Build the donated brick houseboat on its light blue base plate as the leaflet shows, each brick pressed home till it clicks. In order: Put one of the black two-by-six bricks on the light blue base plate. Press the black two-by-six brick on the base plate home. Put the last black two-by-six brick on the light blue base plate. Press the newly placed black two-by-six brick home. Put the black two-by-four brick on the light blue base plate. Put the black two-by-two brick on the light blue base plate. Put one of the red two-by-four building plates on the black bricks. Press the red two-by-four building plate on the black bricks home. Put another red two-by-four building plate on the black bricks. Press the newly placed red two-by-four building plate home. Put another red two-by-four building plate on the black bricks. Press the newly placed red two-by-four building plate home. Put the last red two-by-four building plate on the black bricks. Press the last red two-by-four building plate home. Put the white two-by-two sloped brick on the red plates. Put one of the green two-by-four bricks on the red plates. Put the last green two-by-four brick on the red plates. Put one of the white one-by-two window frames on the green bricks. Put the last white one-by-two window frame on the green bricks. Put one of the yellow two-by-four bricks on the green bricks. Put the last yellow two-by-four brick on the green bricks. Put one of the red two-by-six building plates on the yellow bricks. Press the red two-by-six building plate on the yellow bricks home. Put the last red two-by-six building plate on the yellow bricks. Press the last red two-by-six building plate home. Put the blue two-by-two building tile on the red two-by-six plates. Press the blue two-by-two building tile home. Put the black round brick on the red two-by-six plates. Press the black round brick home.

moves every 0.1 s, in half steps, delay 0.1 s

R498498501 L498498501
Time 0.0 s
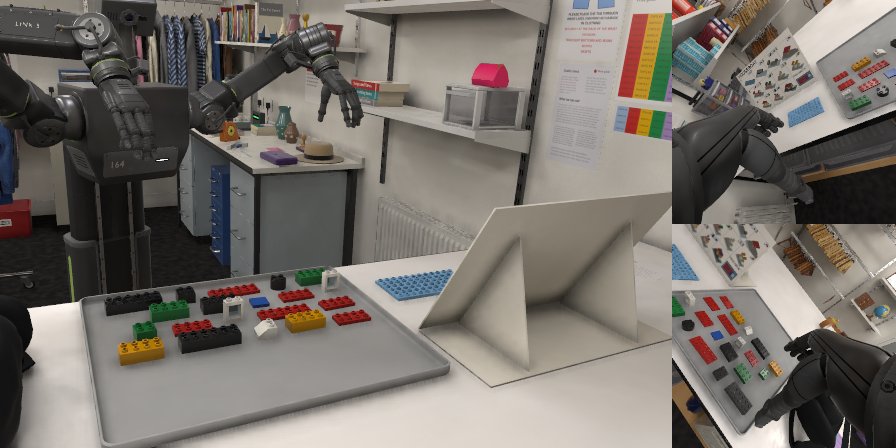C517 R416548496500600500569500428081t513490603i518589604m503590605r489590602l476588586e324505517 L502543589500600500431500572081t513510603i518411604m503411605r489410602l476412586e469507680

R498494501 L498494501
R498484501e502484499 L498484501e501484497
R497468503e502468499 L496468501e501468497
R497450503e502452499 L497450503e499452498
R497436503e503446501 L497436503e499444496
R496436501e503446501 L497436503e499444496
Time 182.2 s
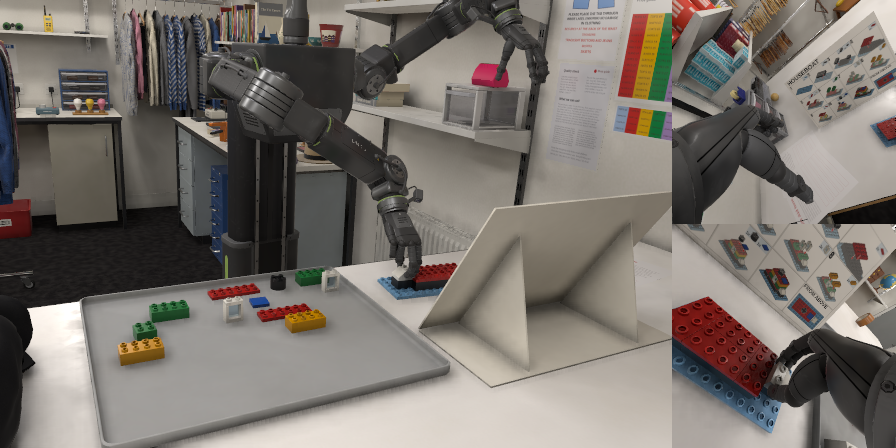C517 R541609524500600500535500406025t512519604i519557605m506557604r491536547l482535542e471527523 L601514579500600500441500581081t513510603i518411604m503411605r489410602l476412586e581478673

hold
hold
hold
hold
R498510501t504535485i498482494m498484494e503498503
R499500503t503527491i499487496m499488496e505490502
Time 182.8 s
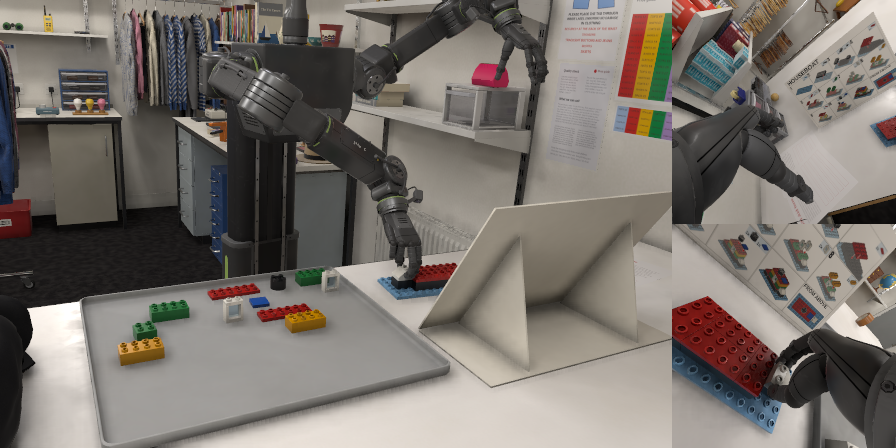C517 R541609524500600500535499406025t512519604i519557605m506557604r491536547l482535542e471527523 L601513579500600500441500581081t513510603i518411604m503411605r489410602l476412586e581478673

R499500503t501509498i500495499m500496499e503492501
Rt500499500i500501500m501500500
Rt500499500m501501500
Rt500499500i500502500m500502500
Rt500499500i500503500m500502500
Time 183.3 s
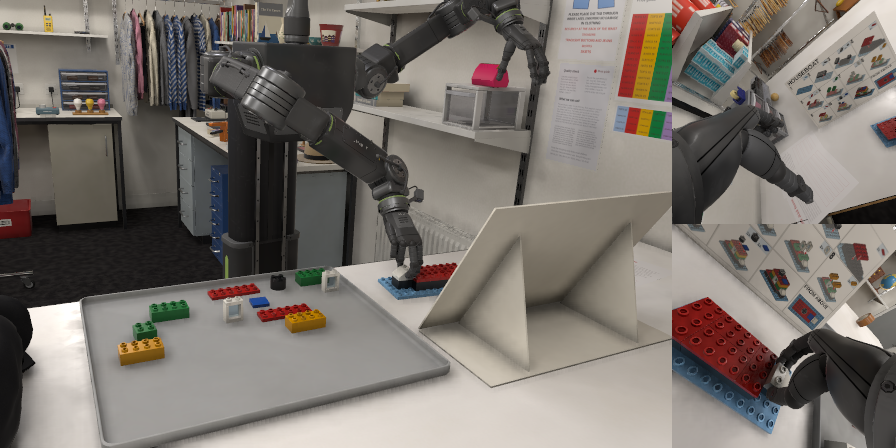C517 R541608524500600500535500406030t512516604i519558605m506558605r491536547l482535542e471526523 L601514579500600500441500581081t513510603i518411604m503411605r489410602l476412586e581478673

Rt500495500i500506501m500506500r500499501l500500501
R496500501t500496500i500508500m500506500l500499503
Rt501498500i500509500r500500504l500498505
Ri501508500m499501500r500499503l500499503
Rt500501500i501505500r500499506
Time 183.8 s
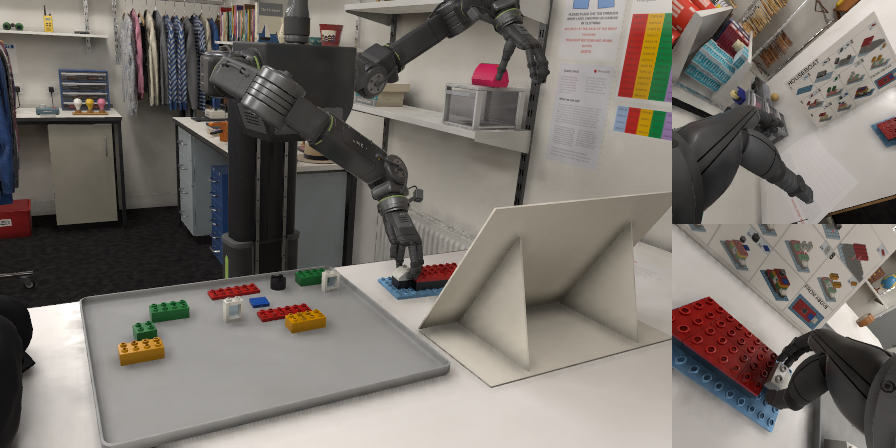C517 R541609525500600500535500406041t512512604i519566605m506565605r491535550l481533546e471526523 L601514579500600500441500581081t513510603i518411604m503411605r489410602l476412586e581478673

Rl501500501
Rr500500504
Ri500498501l500500501
Ri500496500r500500501l500500501
Rl500500501
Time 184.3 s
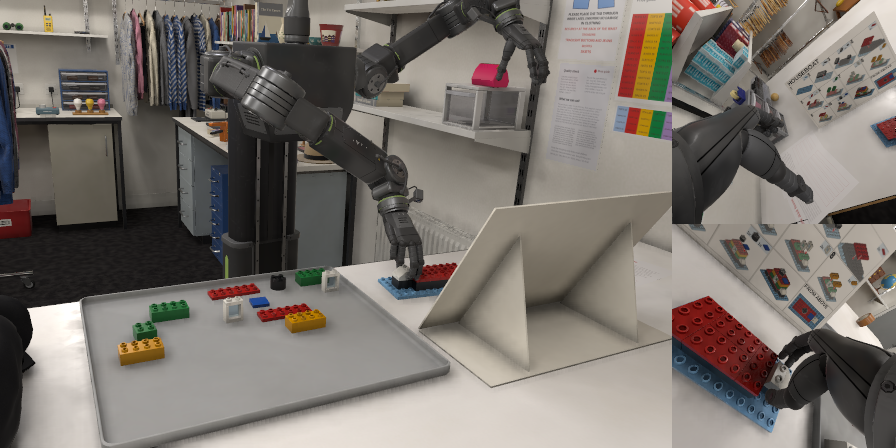C517 R541609524500600500535500406041t512513604i520569605m505565605r492534555l482533548e471526523 L601514579500600500441500581081t513510603i518411604m503411605r489410602l476412586e581478673

Ri500497500l500500501
Rl500500501
hold
R496492501i499498500l501500501
R498476501
R494460500500494500500t500494501i499505500m500507501
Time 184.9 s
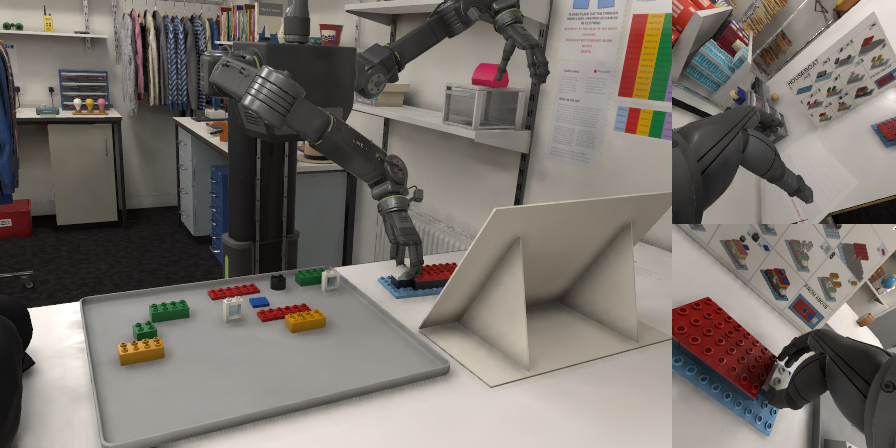C517 R541608525500600500535500406039t512513604i520565605m505565605r492534555l482533549e471526523 L601514579500600500441500581081t513510603i518411604m503411605r489410602l476412586e581478673

R489448500500484500500t500489501i500512500m500512501
R477450500500470500500t500484500i500516500m500516500
R467460502500460500500e444458476
R454474503500454500500e438464477
R448482503500452500500i500502500e429468478
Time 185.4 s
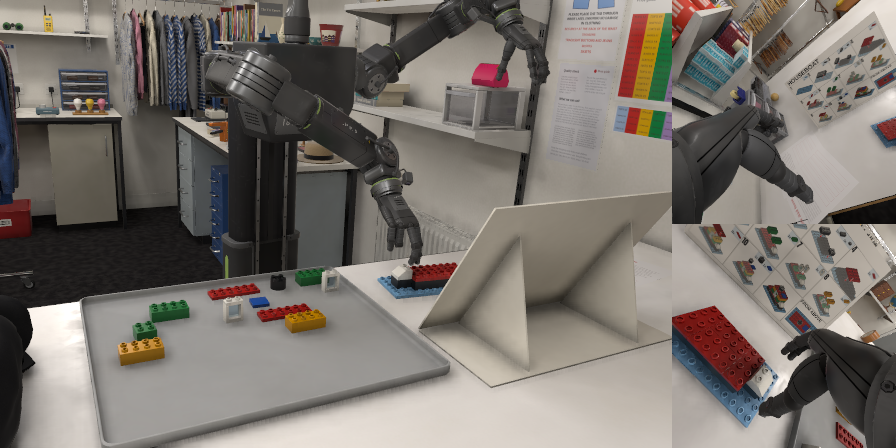C517 R537599525500600500551500414071t512497605i519581606m505581605r492534555l482533550e465519520 L601514579500600500441500581081t513510603i518411604m503411605r489410602l476412586e581478673

R446488504500452500500m500501500e426476479
R443492502500450500500e423480482
R443494502500450500500e422490485
R443498502503450501500e416502487
R444498504503452501500e413512490
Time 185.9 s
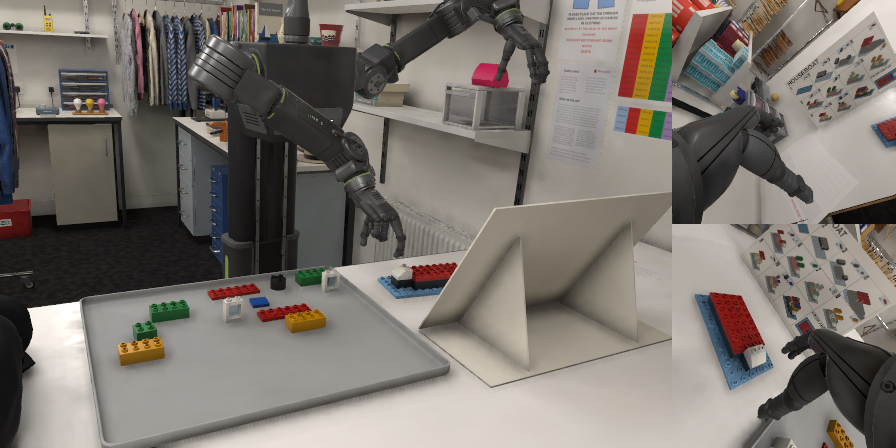C517 R526597525500600499578499438074t512496604i519583606m505582605r492534555l482533550e449514516 L601514579500600500441500581081t513510603i518411604m503411605r489410602l476412586e581478673

R443500502503452501500e417512495
R443498502500452500500e418508499
R446498504500450500500e422504502
R446500504500450500500e425506505
R446500504502450499500e433506509
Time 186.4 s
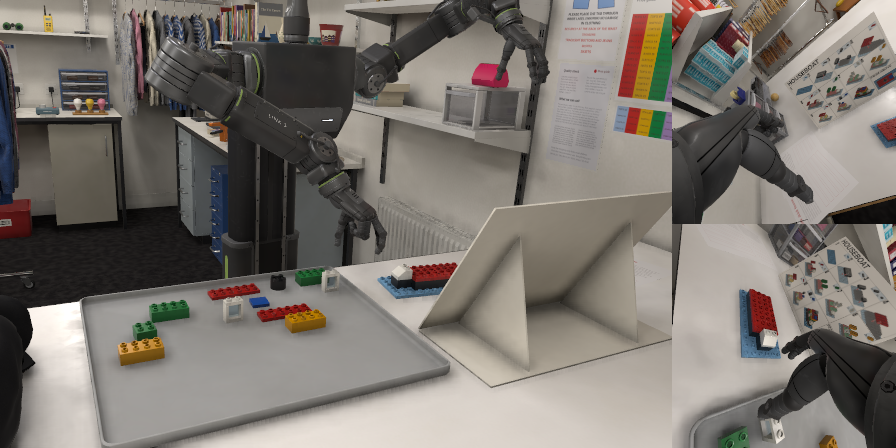C517 R515597525500600499595500470074t512496604i519583606m505582605r492534555l482533550e431516514 L601514579500600500441500581081t513510603i518411604m503411605r489410602l476412586e581478673

R444500504502452499500e440498510
R443500502500452500500e449492511
R444502504500450500500e455488511
R446506504501450502500e463494510
R448508503500450500500e459510511
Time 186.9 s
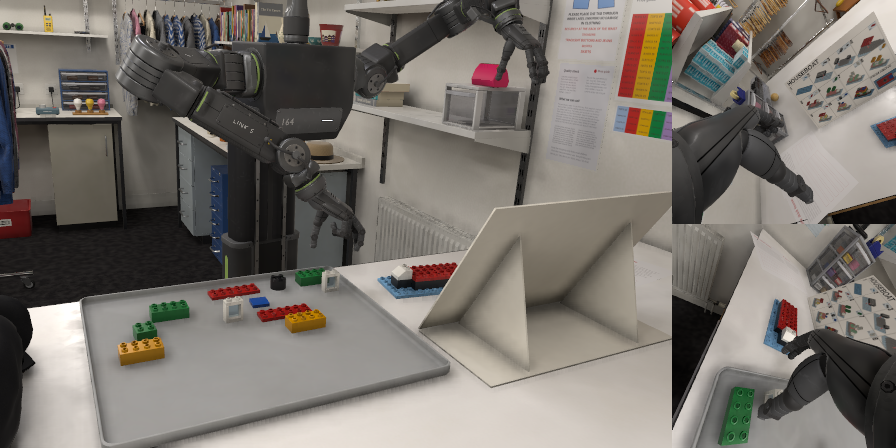C517 R503597526500600499600500506074t512496604i519583606m505582605r492534555l482533550e417515516 L601514579500600500441500581081t513510603i518411604m503411605r489410602l476412586e581478673

R450514504500450500500e457530512
R456518504500452500500
R467524504502458499500
R480522503502468499500
hold
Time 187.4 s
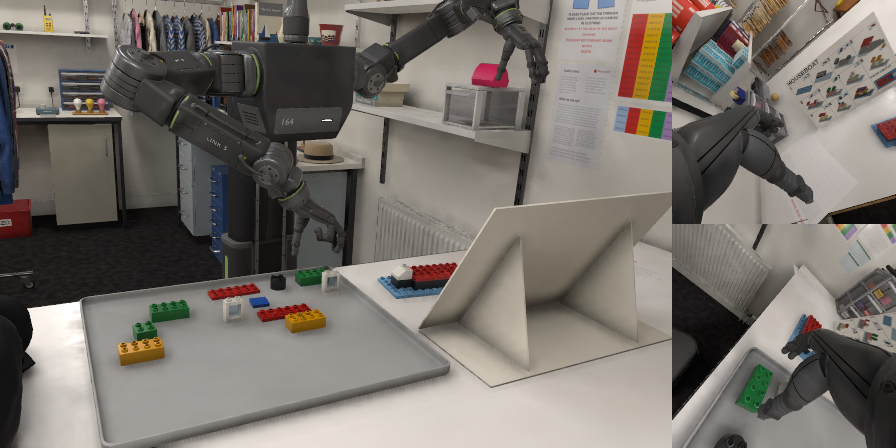C517 R494601526500600500592500538074t512496604i519583606m505582605r492534555l482533550e409520519 L601514579500600500441500581081t513510603i518411604m503411605r489410602l476412586e581478673

hold
R497500503
hold
hold
hold
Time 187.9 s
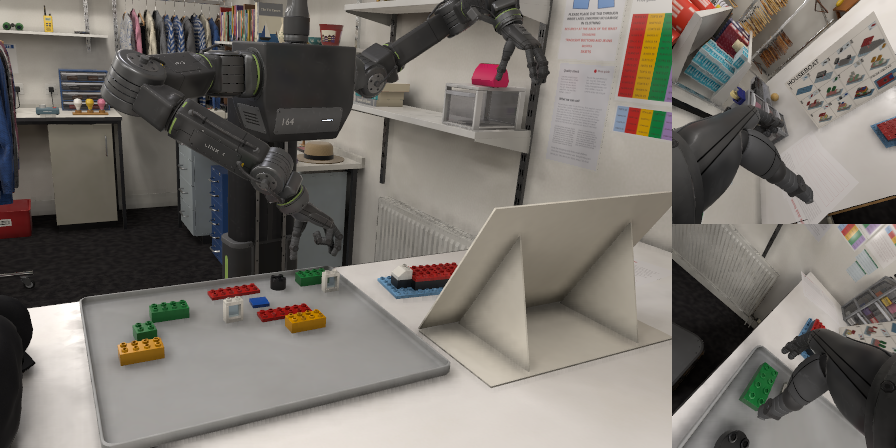C517 R493602526500600500590500543074t512496604i519583606m505582605r492534555l482533550e409522519 L601514579500600500441500581081t513510603i518411604m503411605r489410602l476412586e581478673

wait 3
R501500502
hold
R501500502498500501500
hold
R499498503
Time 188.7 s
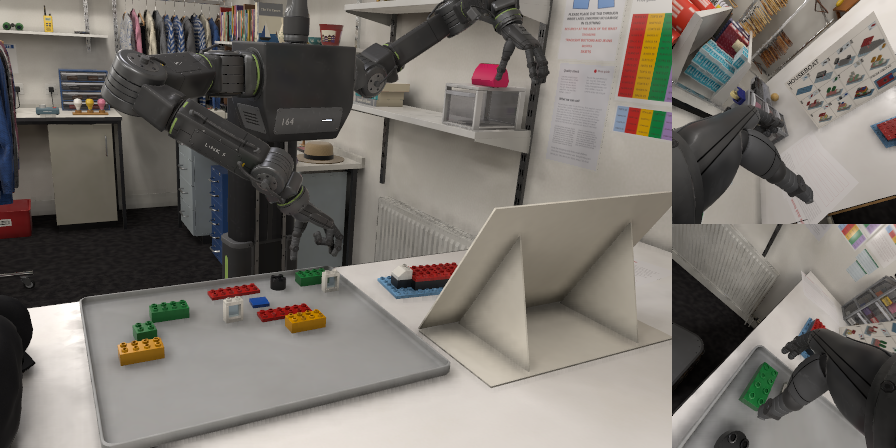C517 R494602526500600500590500543074t512496604i519583606m505582605r492534555l482533550e409522519 L601514579500600500441500581081t513510603i518411604m503411605r489410602l476412586e581478673

hold
R499500503
R496510501
R494522500502500499500
R494534500
R496542500
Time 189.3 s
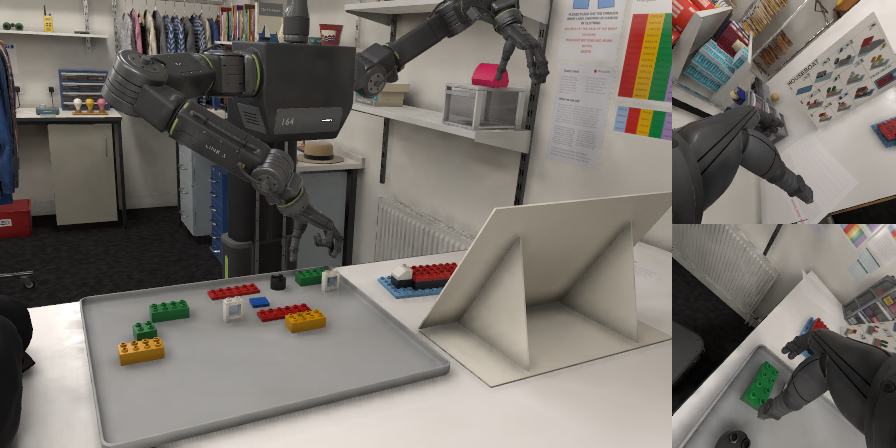C517 R493604526500600500590500543074t512496604i519583606m505582605r492534555l482533550e409523519 L601514579500600500441500581081t513510603i518411604m503411605r489410602l476412586e581478673

R498542501
R499536503
R499528503
R499520503
hold
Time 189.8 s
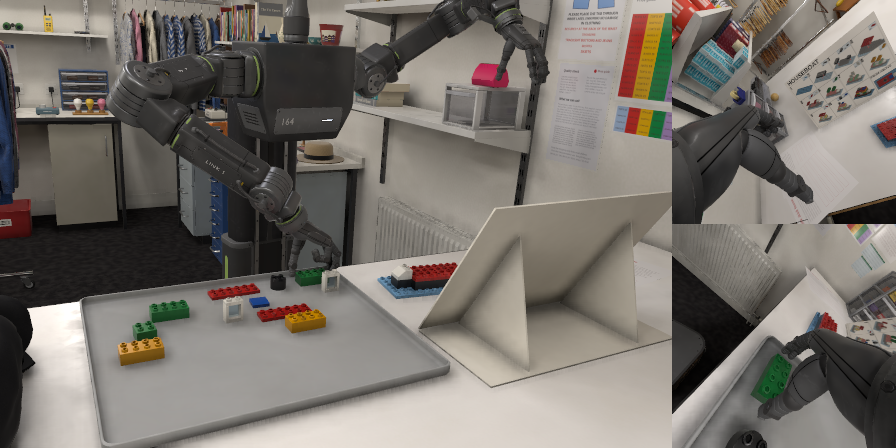C517 R493612526500600501590500543074t512496604i519583606m505582605r492534555l482533550e411527518 L601514579500600500441500581081t513510603i518411604m503411605r489410602l476412586e581478673

hold
hold
Rt500503500i500498500m500497500
Rt500506500i500496500m500495500
Rm500495500
R498500501t500505500i500497500m500495500
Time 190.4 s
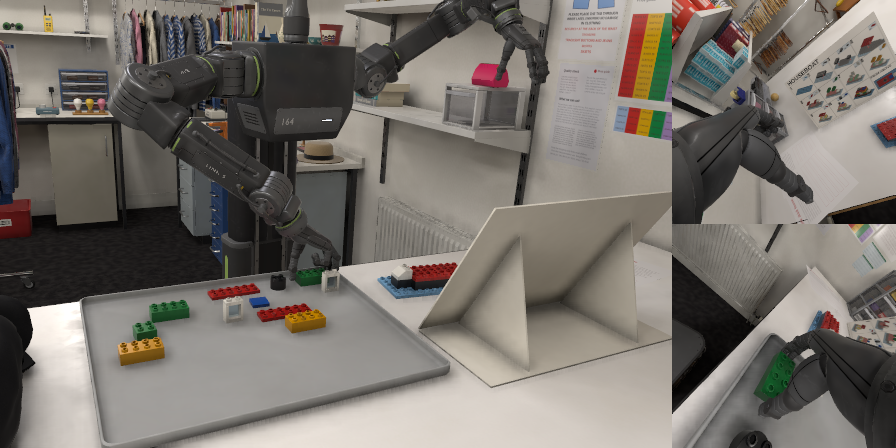C517 R493613526500600500590500543069t512499604i519580606m505580605r492534555l482533550e412528518 L601514579500600500441500581081t513510603i518411604m503411605r489410602l476412586e581478673

Rt500505500i500497500m500495500
Rt500505500i501497500m500495500
Rt500501500i501497500m500501500
Rt500506500i500499500m500498500
Rt501518499i499494500m500492499r500500498l500500499
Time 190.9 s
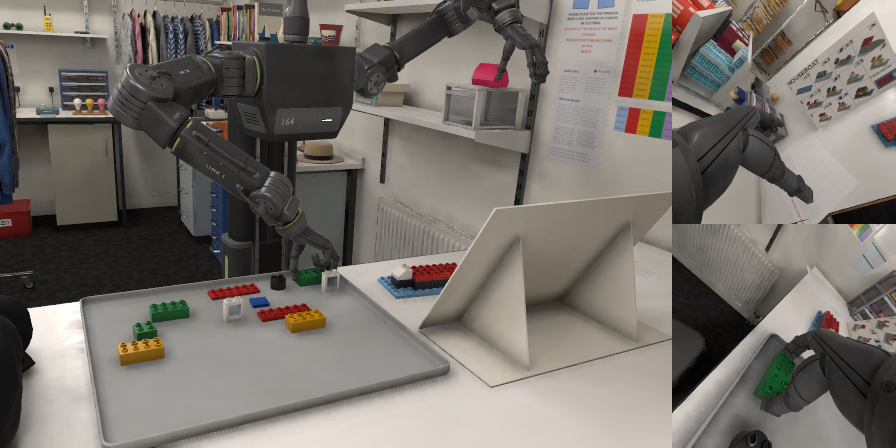C517 R493614526500600500590500543061t512502604i520576606m505577605r492534555l482533550e412528518 L601514579500600500441500581081t513510603i518411604m503411605r489410602l476412586e581478673

Rt502529497i499488500m500485498l500500498
Rt502532495i499485500m500483497r500500497
Rt502532494i499484499m499482497l500500498
Rr500500498l501500498
Rr500500498
Rm500482497r500500498l500500498
hold
R499496503r500500498l500500498
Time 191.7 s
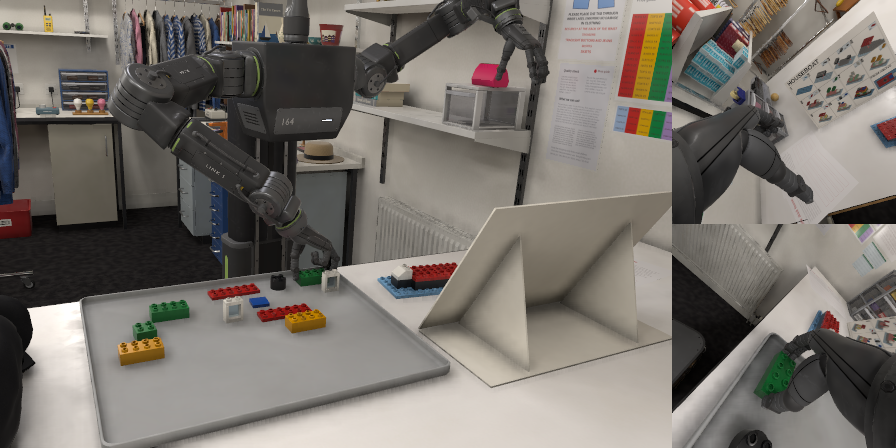C517 R493614526500600500590500543058t513505604i519576605m505576605r492534551l482533545e412528518 L601514579500600500441500581081t513510603i518411604m503411605r489410602l476412586e581478673

R499484503
R499468503e496480500
R499444503r500501498l500501499e490470502
R501426502500502500500
R514426503500514500500
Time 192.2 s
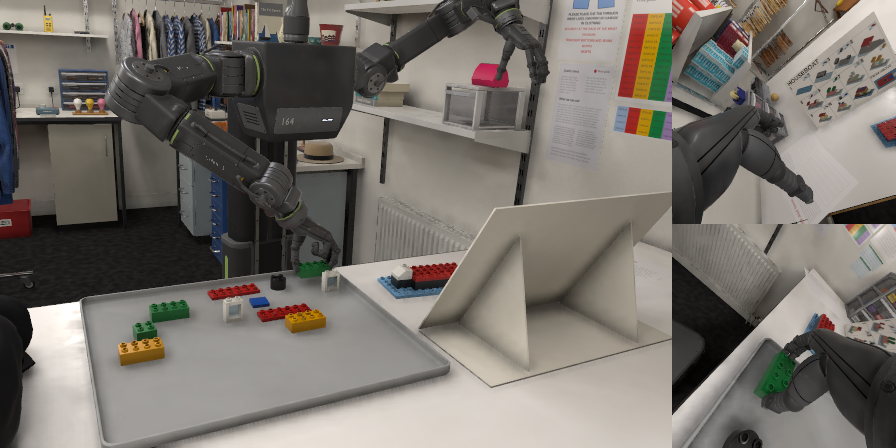C517 R493608526500600500590500543058t513505604i520576605m505576605r492534548l482534543e411525518 L601514579500600500441500581081t513510603i518411604m503411605r489410602l476412586e581477673

R529438504501528502500e500476500
R547456506501540502500
R560472507500544500500
R567484509500546500500
R568492510500546500500
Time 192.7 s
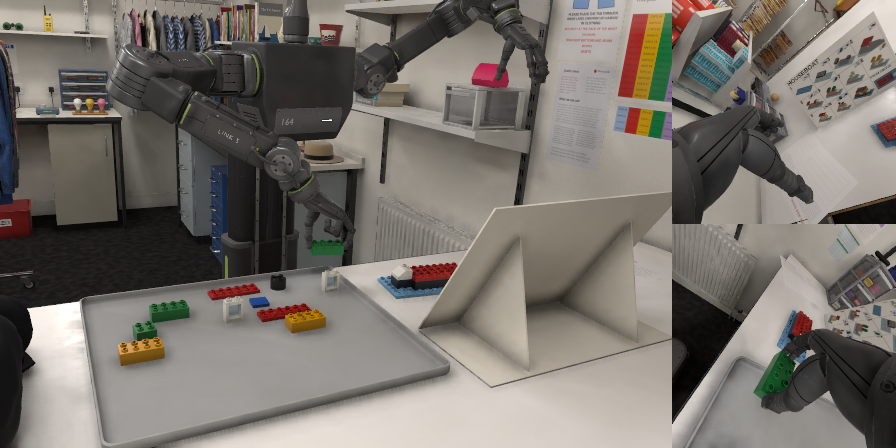C517 R501597527499600500598501522058t513505604i520576605m505576605r492535548l482534543e412519518 L601514579500600500441500581081t513510603i518411604m503411605r489410602l476412586e581478673

R570496510499548498500
R570498510499548498500
R569500508499548498500
R569500508499548498500
R569502508499548498500
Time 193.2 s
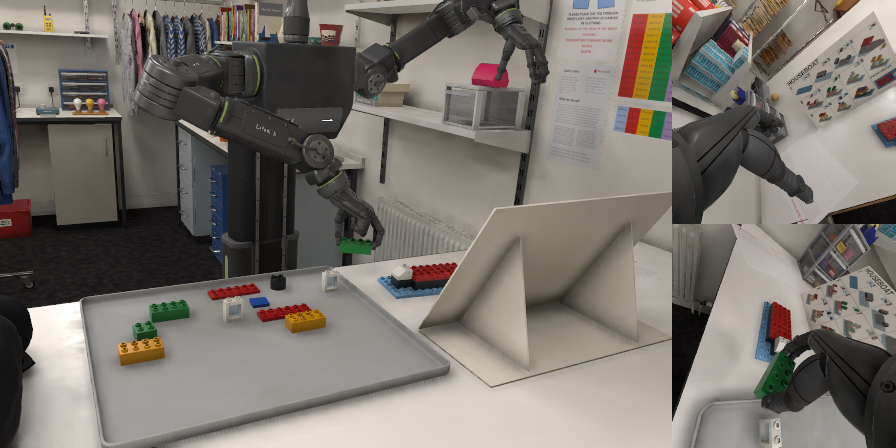C517 R516596528499600501599501488058t513505604i520576605m505576605r492535548l482534543e424523515 L601514579500600500441500581081t513510603i518411604m503411605r489410602l476412586e581478673

R569502508499548498500
R569500508497548499500e584528502
R570500510497546499500e590522506
R570500510497546499500
R570502510500546500500
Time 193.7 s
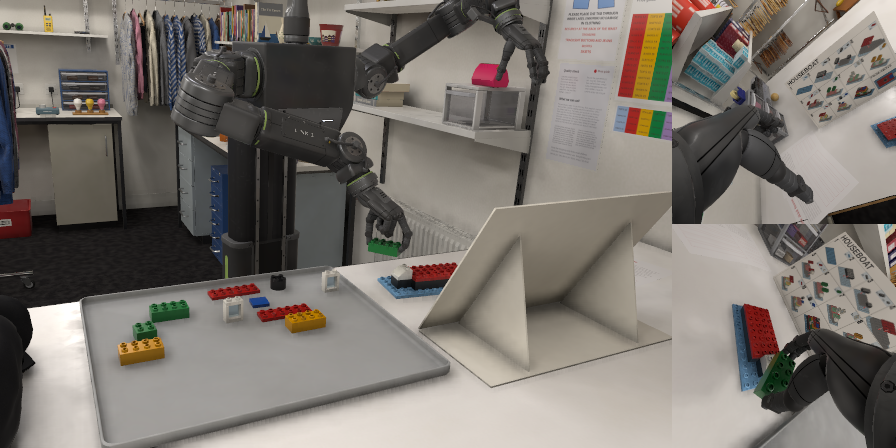C517 R532597530500600500589500455058t513505604i520576605m505576605r492535548l482534543e440530515 L601514579500600500441500581081t513510603i518411604m503411605r489410602l476412586e581478673

R567502509500548500500e596516521
R567502509500548500500e595512526
R567502509498548501500e598508531
R567502509498546501500e598506538
R567506509498546501500e600494543
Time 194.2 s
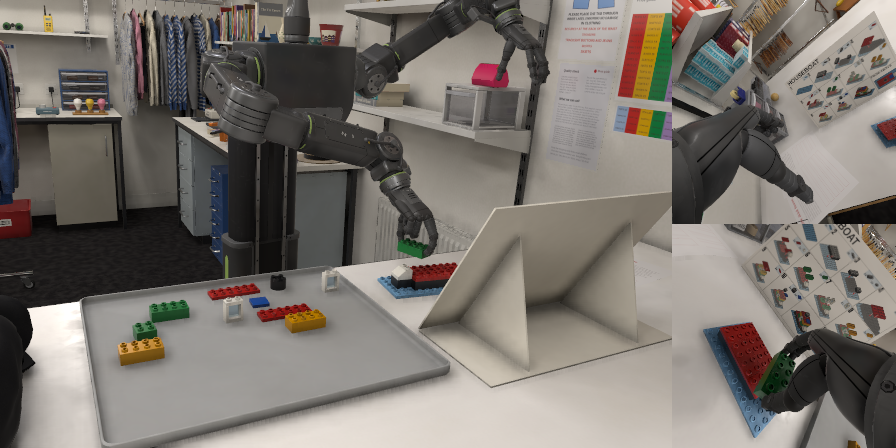C517 R547597531500600501568501427058t513505604i520576605m505576605r492535548l482534543e460533519 L601514579500600500441500581081t513510603i518411604m503411605r489410602l476412586e581478673

R566510509499546498500t501532494r500501499l500501500e600490550
R561518509499546498500e596492555
R554524507499544498500e587500559
R536528505498534501500e564504550
R517528504498522501500e541506536
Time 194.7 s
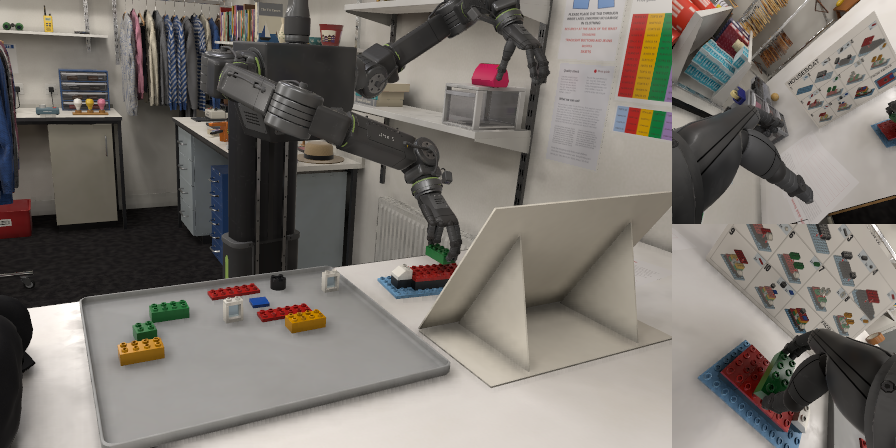C517 R561601533500600501541501409058t512505604i520576605m505576605r492536547l482535543e480532530 L601514579500600500441500581081t513510603i518411604m503411605r489410602l476412586e581478673

R503520501e520502518
hold
hold
hold
hold
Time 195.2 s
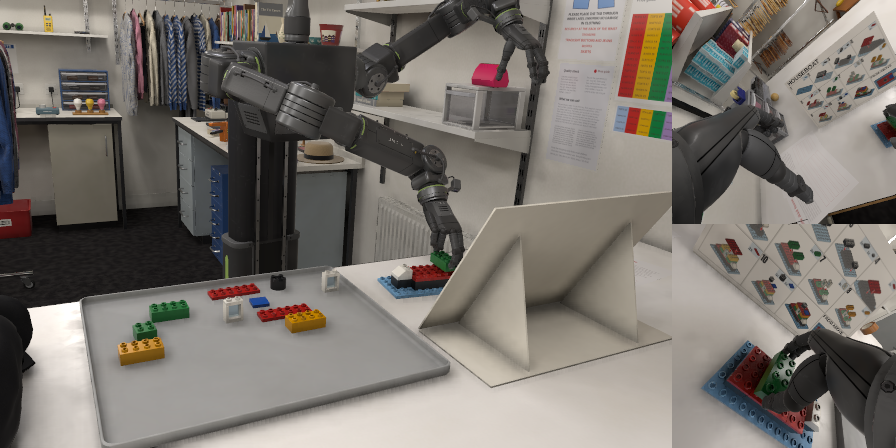C517 R562604533500600500534500406058t512505604i520576605m505576605r492536547l482535543e486532534 L601514579500600500441500581081t513510603i518411604m503411605r489410602l476412586e581477673

R496504501500502500500
R496510501
R494512500
R496512500499502498500
R496510500
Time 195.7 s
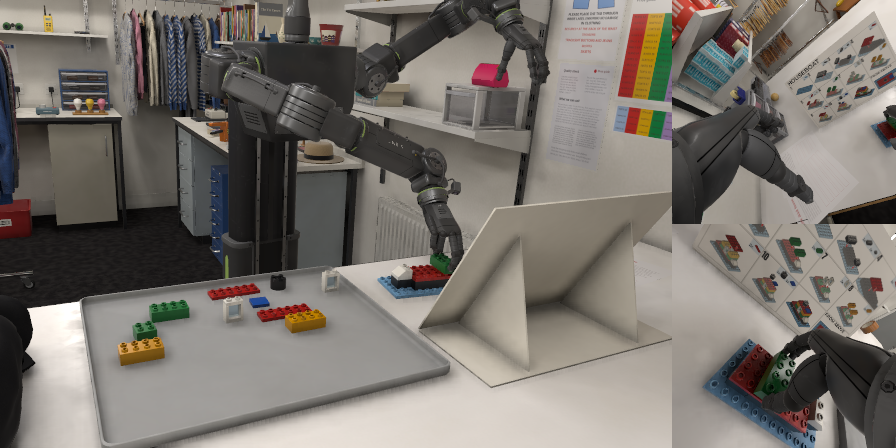C517 R562606533500600500534500406058t512505604i520576605m505576605r492536547l482535543e486533535 L601514579500600500441500581081t513510603i518411604m503411605r489410602l476412586e581477673

R496512500
R496514500
R496516500
hold
hold
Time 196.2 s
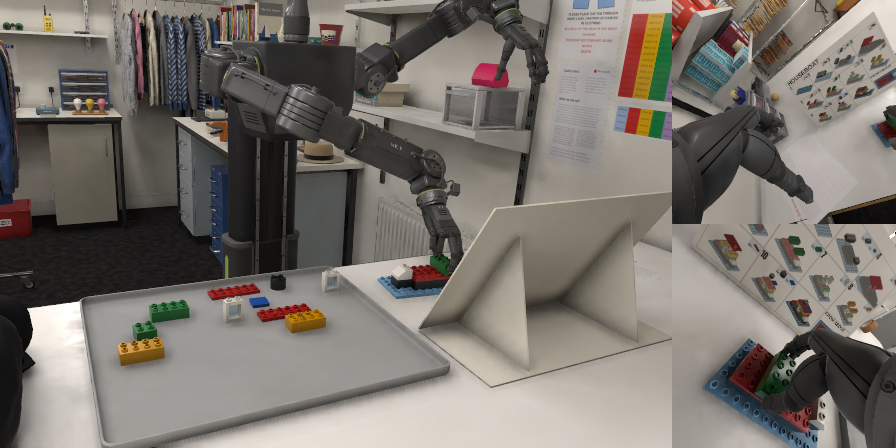C517 R562606533501600500533499406058t512505604i520575605m505575605r492536547l482535543e486534535 L601514579500600500441500581081t513510603i518411604m503411605r489410602l476412586e581477673

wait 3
R496514501t503540490i499481499m500479496r499501500
R496516501t503542489i499480499
R496520501i499479499m499478496
R496522501
R496522501
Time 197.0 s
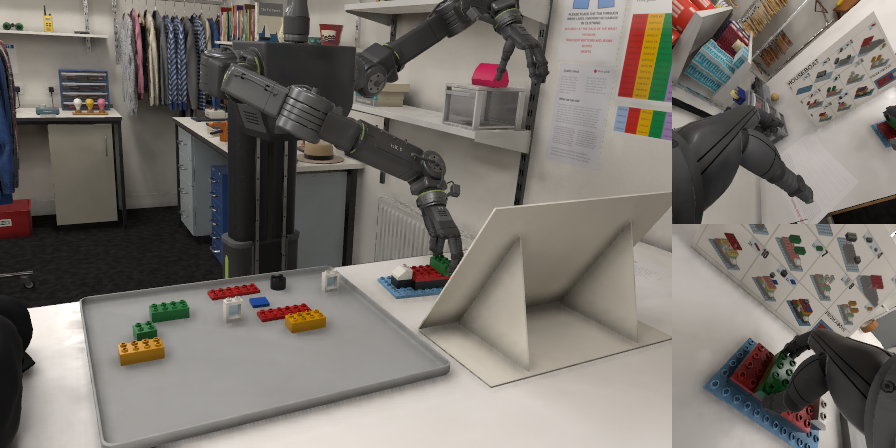C517 R562607533501600500533499406057t512505604i520575605m506575605r491536547l482535543e486535535 L601514579500600500441500581081t513510603i518411604m503411605r489410602l476412586e581477673

R496524501
R496526501
hold
R496526501
hold
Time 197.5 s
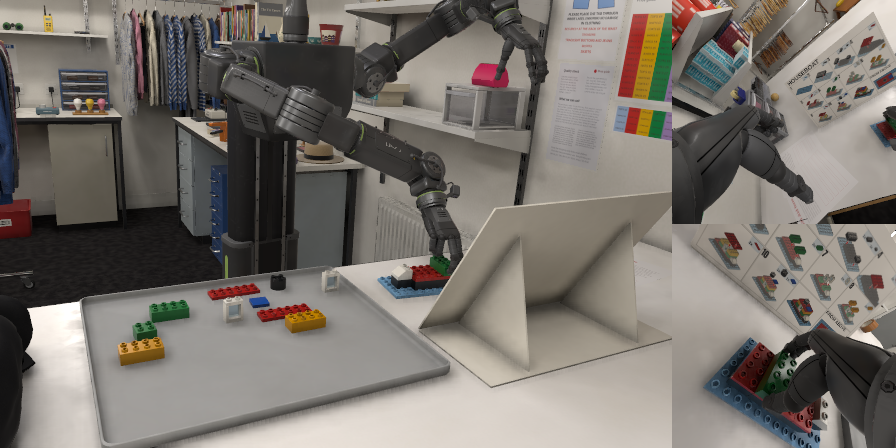C517 R562607533501600499533499406057t512506604i520575605m505575605r491536547l482535543e486535535 L601513579500600500441500581081t513510603i518411604m503411605r489410602l476412586e581477673

hold
R496512501t504539491i499481499m500480497
R496502501t503530495i499486500m500485498
R496500501503500501500t501510500i500495500m500494500
Rt500499500i500501500m499500500
R496502501t500499500m500501500
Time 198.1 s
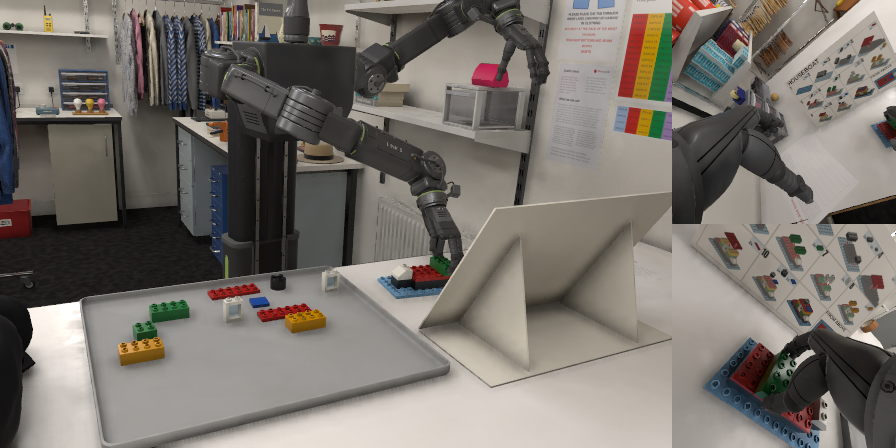C517 R562607533500600500533499406059t512504604i520576605m505576605r491536547l482535543e486535535 L602514579500600500441500581081t513510603i518411604m503411605r489410602l476412586e581477673

Rt500499500i500502500m500502500
Rt500499500i500502500m500502500
Rt500495499i500506500m500505500r500499501l500499501
Rt501492500m500507501r500500503l500500502
Rt501495500i500505500r500499504l500499503
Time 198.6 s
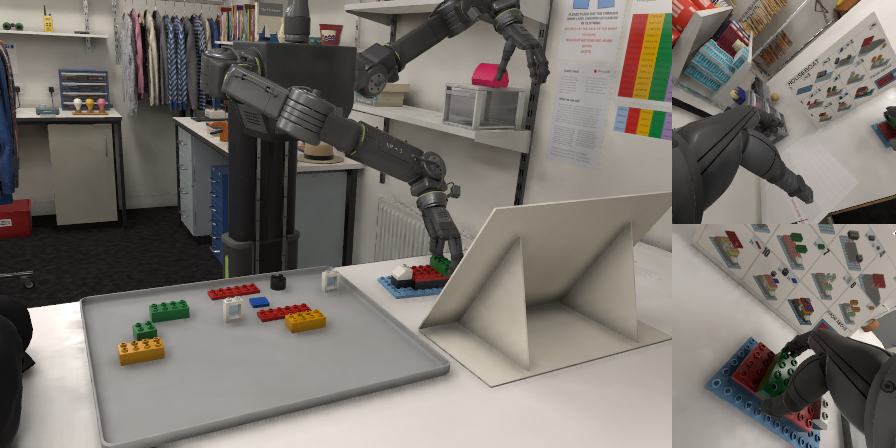C517 R562607533500600500533500406069t512500604i520582605m505581605r491536548l481535544e486535535 L601514579500600500441500581081t513510603i518411604m503411605r489410602l476412586e581477673

Ri500501500m500501500l501497503
Rt500501500i500498500m500497500r501498504l501498504
Rt500501500i500496500r500499504
Ri500498500r500499503l500501502
Rl500500501
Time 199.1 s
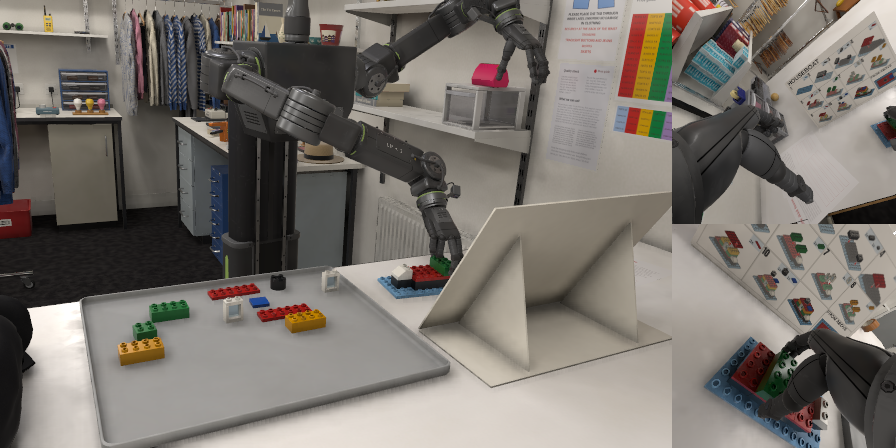C517 R562608533500600500533500406072t512497604i520581605m505582605r492534554l482533549e486535535 L601514579500600500441500581081t513510603i518411604m503411605r489410602l476412586e581477673

Rr500500501l500500501
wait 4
R496498500
hold
hold
hold
R496484501
R494466500t500499500i500501500m500501500e502468493
R481446494500492500500e487448477
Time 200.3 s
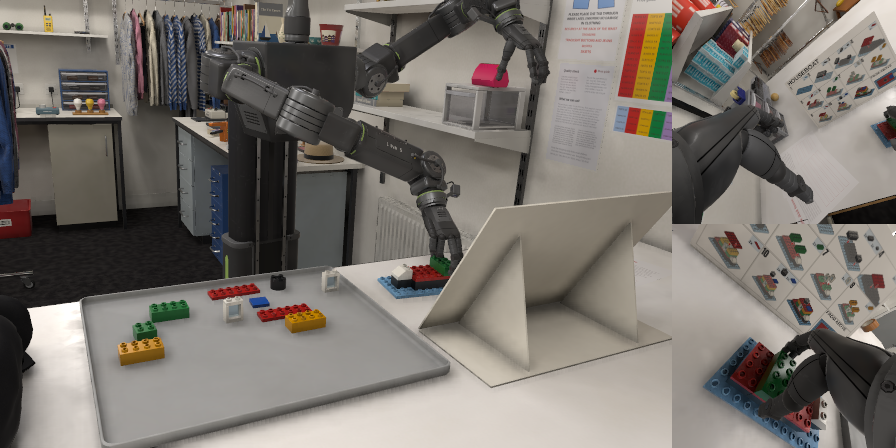C517 R562606533500600500533500406072t512497604i520581605m505582605r492534555l482533550e486535535 L601514579500600500441500581081t513510603i518411604m503411605r489410602l476412586e581477673

R463438486500484500500
R427446472500472500500
R397464460500462500500
R375484452501456502500e365458425
R365494449501454502500e356468437
